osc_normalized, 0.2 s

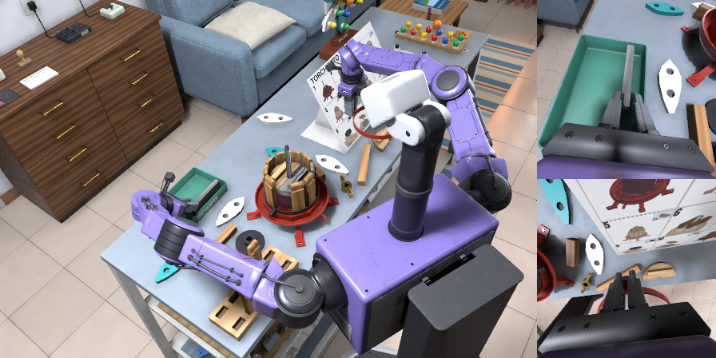R 641 -300 180, 0 0 -100, 43 -90 0, 11. L 678 292 52, 32 -63 -71, -91 -42 -3, 22. Base. Camera -360 457 1206, 63 -27 -73, -49 -87 -10

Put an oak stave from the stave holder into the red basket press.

[0.000, 0.000, 0.000, 0.000, 0.000, 0.000, 1.00, -0.119, -0.033, 0.153, 0.226, -0.214, -0.338, 0.53, 0.000, 0.000, 0.000]
